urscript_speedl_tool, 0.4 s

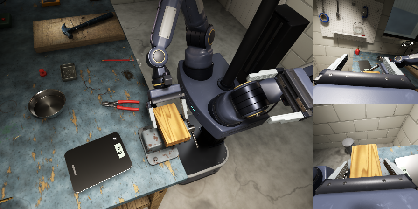R 95 611 376, 27 65 -71, -94 0 -35, 110. L 283 362 297, -98 9 -18, -19 -10 98, 110. Camera 772, 6 81 58, 100 -8 0

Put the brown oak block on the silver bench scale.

speedl(in_tool([-0.015, 0.002, 0.032, 0.00, -0.01, 0.00]), a=5) # right
rq_move(93) # right
speedl(in_tool([0.000, 0.000, 0.000, 0.00, 0.00, 0.00]), a=5) # left
rq_move(0) # left
